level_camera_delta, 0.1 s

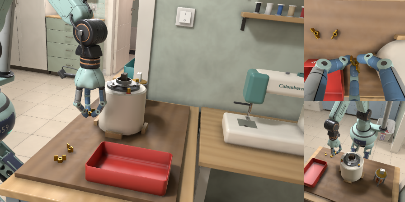R -164 362 802, 0 100 0, 63 0 77, 11, tips 0 -13 146, 13 7 146, -12 7 146. Base. Camera 494, 3 36 93, 100 -10 0

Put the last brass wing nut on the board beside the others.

R478543505500502500489t500504498i491495495m507498497 B500500500
